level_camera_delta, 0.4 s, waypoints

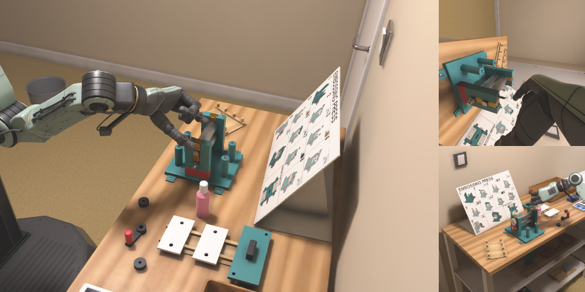R -28 591 822, 80 55 -22, 25 2 97, 65, tips 20 -1 149, 19 114 150, 8 53 90, -14 48 80. Camera 774, 3 61 79, 100 -5 0

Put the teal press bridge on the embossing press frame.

R542525405502501502479t500512500i500483500m500500500r500500500
